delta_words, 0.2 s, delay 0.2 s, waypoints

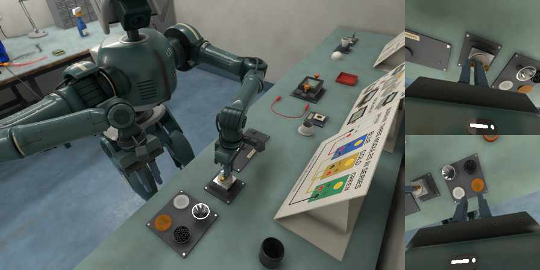R -149 513 394, 24 94 -24, -71 1 -70, 24. L 66 600 508, -1 100 0, -53 0 -85, 10. Base. Camera 671, -2 66 75, 100 3 0

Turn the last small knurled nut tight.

R right 1 L down 1 cw 51 close 3 B500500500
